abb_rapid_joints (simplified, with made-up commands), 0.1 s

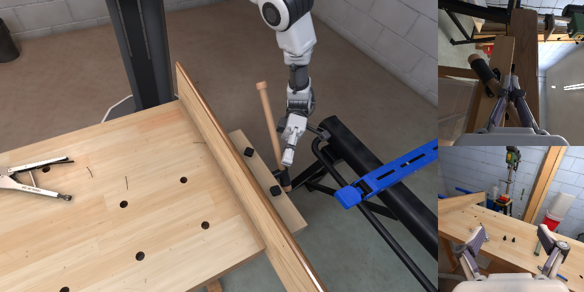R joints 141 53 101 66 -54 19, 602 -348 1151, 60 79 -7, 78 -57 26, 96. L joints 70 52 68 -58 94 -70, 486 631 806, 99 -15 -7, 8 5 100, 0. Torso joints 710. Camera 905 483 1388, -59 -6 -80, -16 99 5
T_ROB_R: MoveAbsJ [141.0,52.7,101.3,66.4,-54.0,19.0], v10, fine, tool0;
T_ROB_R: g_MoveTo 96.0;
T_ROB_L: MoveAbsJ [70.3,52.1,67.5,-57.6,93.8,-70.1], v10, fine, tool0;
T_ROB_L: g_MoveTo 0.0;
Set_torso [710.0];

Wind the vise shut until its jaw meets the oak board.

T_ROB_R: MoveAbsJ [140.7,52.4,101.1,66.6,-54.2,19.0], v20, fine, tool0;
T_ROB_L: MoveAbsJ [59.0,46.2,64.1,-48.7,103.6,-72.0], v500, fine, tool0;
T_ROB_L: g_MoveTo 0.9;
